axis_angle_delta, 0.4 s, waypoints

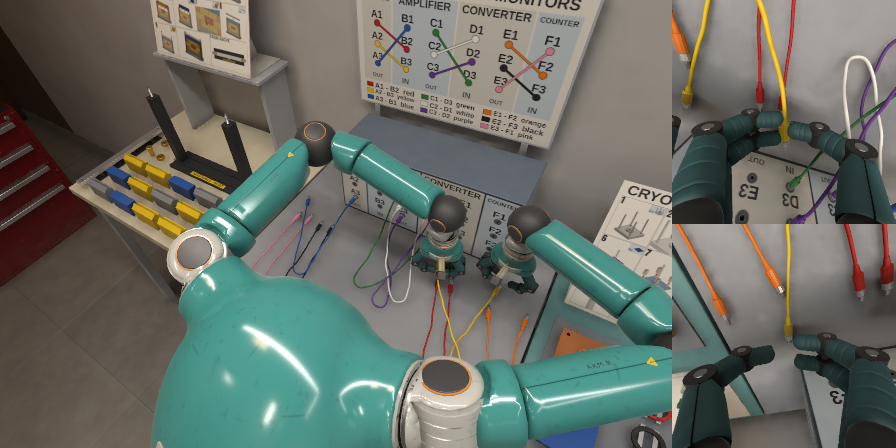R 488 -226 59, 13 3 -99, 13 99 5, 18, tips 0 -18 129, 12 17 131, -12 18 130. L 442 -86 60, 12 4 -99, -36 93 -1, 3, tips 0 12 129, 12 -9 130, -12 -9 131. Base. Camera -114 -258 868, 52 43 -74, 55 -83 -10

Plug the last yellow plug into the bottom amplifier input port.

right position: 0.0 0.7 -0.7; rotation: -0.79 0.42 -0.45 0.5; gripper: 1.8; thumb: 0.0 -0.1 0.0; index: 0.0 0.0 0.0; middle: 0.0 0.1 0.0
left position: -0.3 0.6 0.2; rotation: 0.81 0.55 0.18 0.8; gripper: 0.0; thumb: 0.0 -1.3 -0.8; index: 0.0 0.9 -0.5; middle: 0.0 1.1 -0.6
base: 0.0 0.0 0.0
